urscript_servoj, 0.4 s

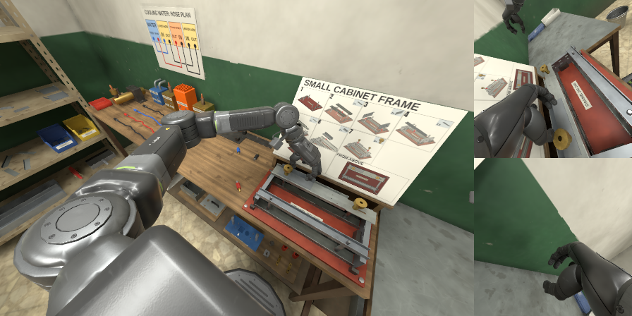R joints 80 70 -80 122 18 -92 78, 502 -412 236, 34 -42 -84, 75 -42 51, 33, tips 15 23 124, 24 70 125, 7 71 125, -10 40 66, -22 39 60. L joints 76 35 -76 90 99 -65 -37, 481 59 130, 2 0 -100, -6 100 0, 41, tips -6 -20 121, 23 -76 125, 6 -76 126, -10 -41 66, -22 -39 59. Torso joints 336. Base. Head 34 46. Camera 69 43 578, 56 40 -73, 56 -83 -1
servoj([1.3943, 1.2162, -1.3979, 2.1344, 0.3158, -1.6017, 1.3640]) # right
rq_move(168) # right
set_thumb([0.015, 0.023, 0.124]) # right
set_index([0.024, 0.070, 0.125]) # right
set_middle([0.007, 0.071, 0.125]) # right
set_ring([-0.010, 0.040, 0.066]) # right
set_little([-0.022, 0.039, 0.060]) # right
servoj([1.3299, 0.6095, -1.3183, 1.5739, 1.7204, -1.1307, -0.6529]) # left
rq_move(146) # left
set_thumb([-0.006, -0.020, 0.121]) # left
set_index([0.023, -0.076, 0.125]) # left
set_middle([0.006, -0.076, 0.126]) # left
set_ring([-0.010, -0.041, 0.066]) # left
set_little([-0.022, -0.039, 0.059]) # left
set_torso([0.336])
set_base([0.000, 0.000, 0.0000])
set_head([0.5995, 0.7977])

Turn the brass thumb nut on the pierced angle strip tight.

servoj([1.3955, 1.2077, -1.3987, 2.1325, 0.3146, -1.6082, 1.3629]) # right
rq_move(169) # right
set_middle([0.006, 0.070, 0.125]) # right
set_ring([-0.010, 0.041, 0.065]) # right
set_little([-0.021, 0.039, 0.060]) # right
servoj([1.3165, 0.6441, -1.2947, 1.5254, 1.7605, -1.1630, -0.7284]) # left
rq_move(147) # left
set_thumb([0.021, -0.019, 0.124]) # left
set_ring([-0.010, -0.040, 0.065]) # left
set_little([-0.021, -0.039, 0.058]) # left
set_base([0.000, 0.000, 0.0002])
